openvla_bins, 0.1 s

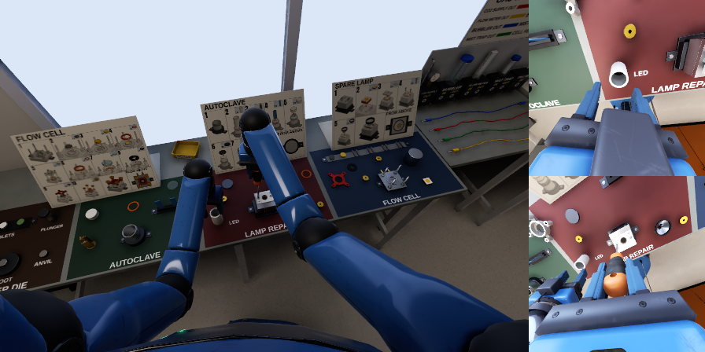R -23 -7 821, 0 57 82, 100 4 -3, 32. L -184 115 892, 0 57 82, 99 9 -6, 56. Base. Camera 910, 0 -57 -82

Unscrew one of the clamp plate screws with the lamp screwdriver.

127 126 125 128 126 126 1 128 128 128 128 128 128 152 128 128 128
